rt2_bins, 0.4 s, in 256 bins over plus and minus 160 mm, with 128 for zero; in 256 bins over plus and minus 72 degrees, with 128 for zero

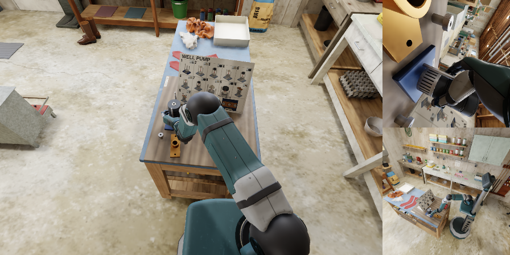R 654 340 84, 89 -13 -45, 13 99 -2, 72, tips 16 3 125, 21 91 126, 3 89 125. Base. Head 6 56. Camera 11 180 925, 56 6 -83, 10 -100 0

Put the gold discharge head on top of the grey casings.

0 80 135 138 129 129 134 19 127 127 128 128 129 128 129 129 128 128 128 128 128 128
